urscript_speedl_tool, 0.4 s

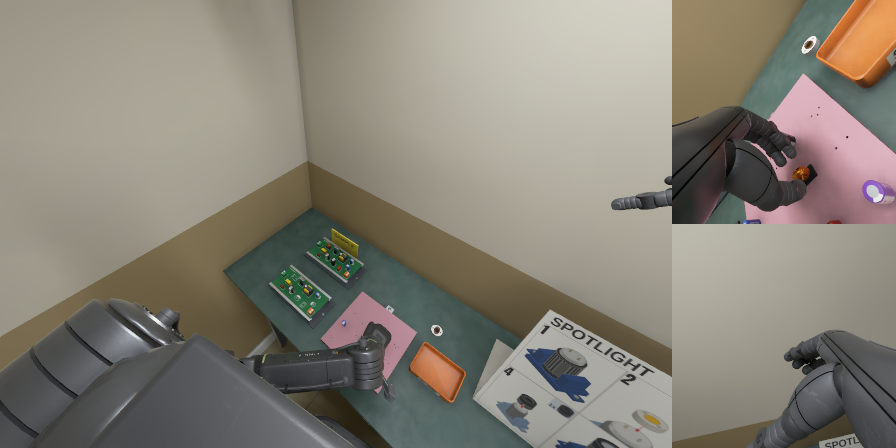R 351 175 213, -28 68 68, 93 1 36, 81, tips 13 -10 103, 18 89 104, 3 90 105, -11 90 102, -24 88 86. L 100 711 223, -16 98 14, -66 0 -75, 21, tips 13 -22 104, 20 -56 105, 6 -56 105, -9 -34 55, -18 -33 50. Base. Camera 757, 0 72 69, 100 0 0

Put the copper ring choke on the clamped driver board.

speedl(in_tool([0.000, 0.000, 0.000, 0.00, 0.00, 0.00]), a=5) # right
rq_move(0) # right
set_thumb([0.000, 0.000, 0.000]) # right
set_index([0.000, 0.000, 0.000]) # right
set_middle([0.000, 0.000, 0.000]) # right
set_ring([0.000, 0.000, 0.000]) # right
set_little([0.000, 0.000, 0.000]) # right
speedl(in_tool([0.006, 0.002, 0.025, 0.00, 0.00, 0.00]), a=5) # left
rq_move(223) # left
set_thumb([0.000, -0.014, 0.000]) # left
set_index([0.000, 0.017, 0.000]) # left
set_middle([0.000, 0.015, 0.000]) # left
set_ring([0.000, 0.000, 0.000]) # left
set_little([0.000, 0.000, 0.000]) # left
set_base([0.000, 0.000, 0.000])
